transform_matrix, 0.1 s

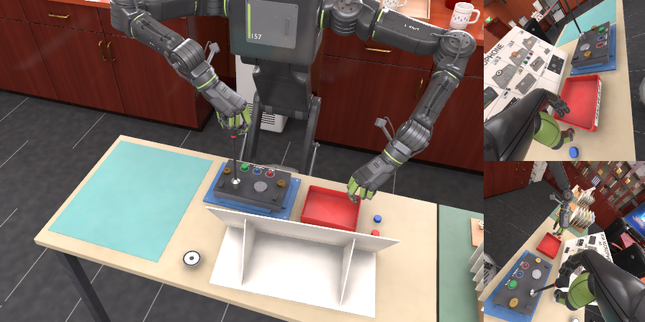R 473 4 1082, 0 -1 -100, 9 100 -1, 30, tips 15 24 124, 24 69 125, 6 69 125, -10 41 65, -21 39 59. L 428 371 886, 0 1 -100, -66 75 1, 30, tips 15 -24 124, 24 -69 126, 7 -69 125, -10 -41 66, -21 -39 59. Base. Camera 1281 319 1789, -68 -24 -69, -32 95 -2
right matrix: -0.996 0.086 -0.003 0.473 0.086 0.996 -0.010 0.004 0.003 -0.010 -1.000 1.082; gripper: 0.030; thumb: 0.015 0.024 0.124; index: 0.024 0.069 0.125; middle: 0.006 0.069 0.125; ring: -0.010 0.041 0.065; little: -0.021 0.039 0.059
left matrix: -0.750 -0.661 -0.001 0.428 -0.661 0.750 0.007 0.371 -0.004 0.006 -1.000 0.886; gripper: 0.030; thumb: 0.015 -0.024 0.124; index: 0.024 -0.069 0.126; middle: 0.007 -0.069 0.125; ring: -0.010 -0.041 0.066; little: -0.021 -0.039 0.059
base: 0.000 0.000 0.000

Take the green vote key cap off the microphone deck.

right matrix: -0.911 0.413 -0.005 0.473 0.413 0.911 0.003 0.006 0.006 0.000 -1.000 1.082; index: 0.024 0.070 0.126
left matrix: -0.773 -0.634 -0.002 0.425 -0.634 0.773 0.006 0.337 -0.002 0.006 -1.000 0.888; gripper: 0.029; thumb: 0.016 -0.024 0.124; index: 0.024 -0.069 0.125; ring: -0.010 -0.040 0.065; little: -0.021 -0.039 0.060
